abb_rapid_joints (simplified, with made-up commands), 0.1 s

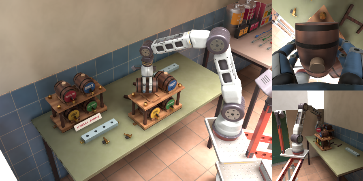R joints 23 16 98 -1 66 70, 771 -200 293, -1 -1 -100, -5 -100 1, 95, tips 19 -56 147, 18 55 147, -18 55 147, -18 -56 147. Torso joints 366. Base. Camera 925 1133 1329, -5 -78 -63, -100 6 0
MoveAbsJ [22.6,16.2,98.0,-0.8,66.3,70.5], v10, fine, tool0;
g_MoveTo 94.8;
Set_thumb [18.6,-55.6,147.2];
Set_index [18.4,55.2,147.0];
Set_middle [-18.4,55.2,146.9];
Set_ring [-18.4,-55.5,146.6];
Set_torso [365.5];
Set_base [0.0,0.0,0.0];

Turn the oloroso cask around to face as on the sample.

MoveAbsJ [23.2,16.1,98.5,-0.7,65.9,79.8], v40, fine, tool0;
g_MoveTo 79.6;
Set_thumb [18.6,-28.6,146.2];
Set_index [18.4,14.3,143.0];
Set_middle [-18.4,14.2,142.9];
Set_ring [-18.4,-12.6,141.6];
